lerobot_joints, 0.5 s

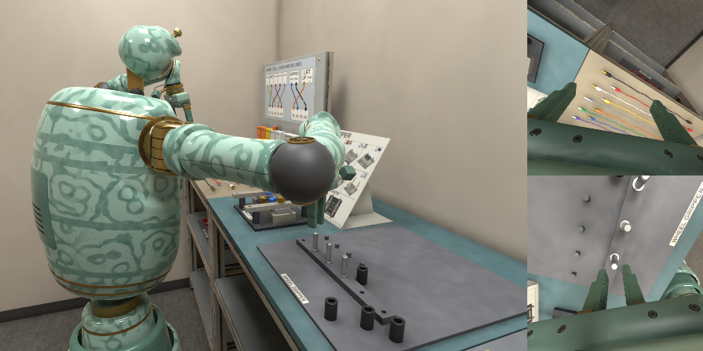R joints 96 89 -79 130 -125 116 83, 359 -386 99, 0 0 -100, -99 -17 0, 22. L joints 155 70 -107 128 157 -123 101, 378 298 273, 21 0 -98, -1 100 0, 110. Torso joints 254. Base. Camera -214 -864 388, 63 74 -24, 76 -65 0
{"right_j1.pos": 95.9, "right_j2.pos": 89.3, "right_j3.pos": -79.0, "right_j4.pos": 130.4, "right_j5.pos": -124.7, "right_j6.pos": 115.6, "right_j7.pos": 83.1, "right_grip.pos": 20, "left_j1.pos": 155.1, "left_j2.pos": 69.6, "left_j3.pos": -107.1, "left_j4.pos": 127.6, "left_j5.pos": 157.3, "left_j6.pos": -122.6, "left_j7.pos": 100.6, "left_grip.pos": 100, "t1.pos": 253.6, "forward.pos": 0.0, "left.pos": 0.0, "turn_left.pos": 0.0}

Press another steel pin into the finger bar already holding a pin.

{"right_j1.pos": 91.8, "right_j2.pos": 89.5, "right_j3.pos": -81.7, "right_j4.pos": 130.3, "right_j5.pos": -125.4, "right_j6.pos": 108.2, "right_j7.pos": 86.5, "right_grip.pos": 20, "left_j1.pos": 155.1, "left_j2.pos": 69.6, "left_j3.pos": -107.1, "left_j4.pos": 127.6, "left_j5.pos": 157.2, "left_j6.pos": -122.6, "left_j7.pos": 100.6, "left_grip.pos": 100, "t1.pos": 253.6, "forward.pos": 0.0, "left.pos": 0.0, "turn_left.pos": 0.0}
